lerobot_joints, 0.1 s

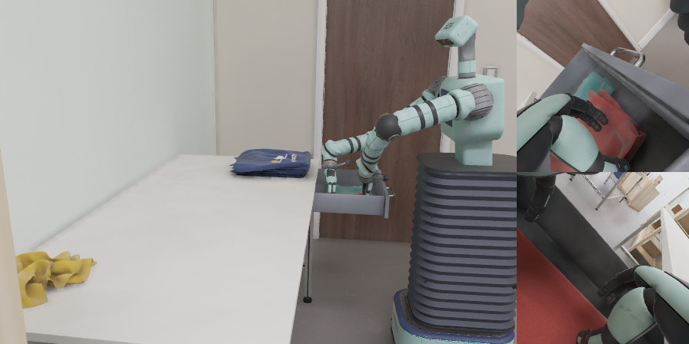R joints 53 12 -38 51 89 -78 -42, 530 -21 740, 0 -7 -100, 1 100 -7, 48, tips 13 9 104, 18 70 105, 3 70 105. L joints 78 32 -109 91 97 -13 -23, 384 -20 740, 0 -7 -100, 1 100 -7, 49, tips 12 -9 105, 18 -70 105, 3 -70 105. Torso joints 255. Base. Camera 555 1966 1359, 14 -96 -25, -99 -15 0
{"right_j1.pos": 53.0, "right_j2.pos": 12.2, "right_j3.pos": -37.6, "right_j4.pos": 50.7, "right_j5.pos": 89.3, "right_j6.pos": -78.0, "right_j7.pos": -42.3, "right_grip.pos": 60, "right_thumb_x.pos": 12.9, "right_thumb_y.pos": 8.8, "right_thumb_z.pos": 104.4, "right_index_x.pos": 17.9, "right_index_y.pos": 69.7, "right_index_z.pos": 105.2, "right_middle_x.pos": 3.3, "right_middle_y.pos": 69.9, "right_middle_z.pos": 105.3, "left_j1.pos": 77.9, "left_j2.pos": 31.5, "left_j3.pos": -108.7, "left_j4.pos": 91.1, "left_j5.pos": 96.9, "left_j6.pos": -12.7, "left_j7.pos": -22.8, "left_grip.pos": 60, "left_thumb_x.pos": 12.5, "left_thumb_y.pos": -8.6, "left_thumb_z.pos": 104.6, "left_index_x.pos": 17.7, "left_index_y.pos": -69.7, "left_index_z.pos": 105.2, "left_middle_x.pos": 3.4, "left_middle_y.pos": -69.8, "left_middle_z.pos": 105.0, "t1.pos": 254.9, "forward.pos": 0.0, "left.pos": 0.0, "turn_left.pos": 0.0}

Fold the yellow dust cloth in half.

{"right_j1.pos": 52.6, "right_j2.pos": 13.5, "right_j3.pos": -37.2, "right_j4.pos": 54.0, "right_j5.pos": 90.4, "right_j6.pos": -79.7, "right_j7.pos": -40.0, "right_grip.pos": 60, "right_thumb_x.pos": 12.6, "right_thumb_y.pos": 8.2, "right_thumb_z.pos": 104.6, "right_index_x.pos": 18.0, "right_index_y.pos": 69.9, "right_index_z.pos": 105.3, "right_middle_x.pos": 3.3, "right_middle_y.pos": 70.2, "right_middle_z.pos": 105.3, "left_j1.pos": 81.5, "left_j2.pos": 31.6, "left_j3.pos": -110.7, "left_j4.pos": 93.2, "left_j5.pos": 93.4, "left_j6.pos": -12.3, "left_j7.pos": -16.4, "left_grip.pos": 61, "left_thumb_x.pos": 12.8, "left_thumb_y.pos": -8.2, "left_thumb_z.pos": 104.9, "left_index_x.pos": 17.8, "left_index_y.pos": -70.2, "left_index_z.pos": 105.5, "left_middle_x.pos": 3.4, "left_middle_y.pos": -70.4, "left_middle_z.pos": 105.1, "t1.pos": 254.9, "forward.pos": -0.1, "left.pos": -0.2, "turn_left.pos": 0.0}
